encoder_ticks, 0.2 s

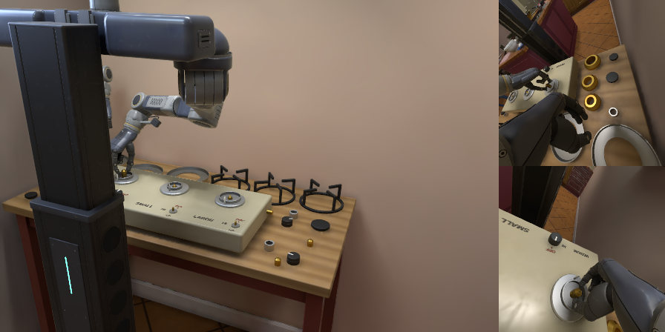R joints -30 65 -72 41 97 -84 -96, 306 221 111, 0 0 -100, -94 34 0, 13, tips 14 27 124, 15 67 126, 6 44 74, -10 40 66, -21 39 59. L joints 51 86 -109 43 112 -99 -159, 473 455 157, 15 8 -99, 85 49 17, 21, tips 15 -29 124, 23 -65 125, 6 -65 126, -10 -40 66, -21 -39 60. Torso joints 663. Base. Camera -706 -613 637, 87 32 -37, 36 -93 3
1707,2788,1229,2513,3157,1090,956,13,14,27,124,15,67,126,6,44,74,-10,40,66,-21,39,59,2624,3027,805,2535,3317,920,234,21,15,-29,124,23,-65,125,6,-65,126,-10,-40,66,-21,-39,60,663,0,0,2048

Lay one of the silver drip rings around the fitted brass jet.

1707,2787,1229,2510,3157,1089,956,13,14,27,124,15,66,126,7,44,74,-10,40,66,-21,39,60,2624,3027,805,2534,3317,919,233,21,15,-29,124,23,-65,126,6,-65,126,-10,-40,66,-21,-39,60,663,0,0,2048
